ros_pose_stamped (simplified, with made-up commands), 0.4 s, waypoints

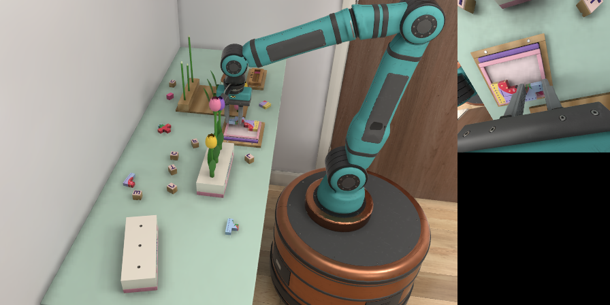R 443 164 47, 0 0 -100, 96 29 0, 33. Base. Camera -112 1329 949, 34 -70 -63, -90 -45 0
pose: {position: {x: 0.4435, y: 0.1640, z: 0.0468}, orientation: {x: -0.595, y: -0.804, z: 0.000, w: 0.001}}
gripper: {position: 0.0326}
base: {forward: 0.0000, left: 0.0000, turn_left: 0.000}

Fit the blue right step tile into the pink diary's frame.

pose: {position: {x: 0.4437, y: 0.1635, z: 0.0364}, orientation: {x: -0.595, y: -0.804, z: 0.000, w: 0.000}}
gripper: {position: 0.0294}
base: {forward: -0.0002, left: 0.0000, turn_left: 0.000}
